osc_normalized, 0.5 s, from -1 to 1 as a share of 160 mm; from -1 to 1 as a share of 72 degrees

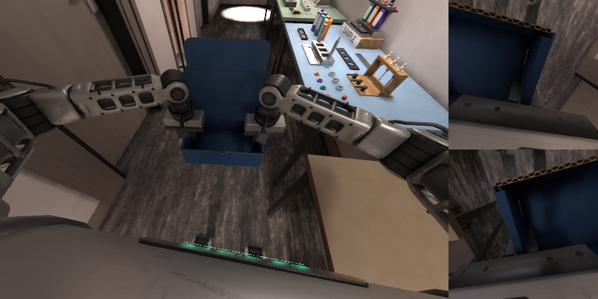R 441 -55 867, 0 0 -100, -9 100 0, 9. L 423 180 869, 1 0 -100, -9 100 0, 9. Base. Head 9 55. Camera 113 11 1285, 57 9 -82, 16 -99 0

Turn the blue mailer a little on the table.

[0.000, 0.000, 0.000, 0.000, 0.000, 0.000, 0.89, 0.000, 0.000, 0.000, 0.000, 0.000, 0.000, 0.90, -0.778, 0.003, -0.014, 0.000, 0.000]
